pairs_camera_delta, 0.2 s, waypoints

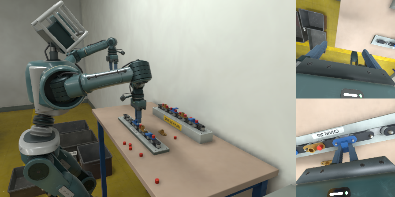R -56 122 1196, 0 97 25, -43 -22 87, 19. L -251 -194 1527, 0 97 24, 42 22 -88, 110. Base. Camera 1316, 0 -97 -25

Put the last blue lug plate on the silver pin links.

R: position x=+0 y=+1 z=+0 rotation rx=+0.1 ry=-0.1 rz=+0.4 grip=+14 | base forward=+0 left=+0 turn_left=+0.0
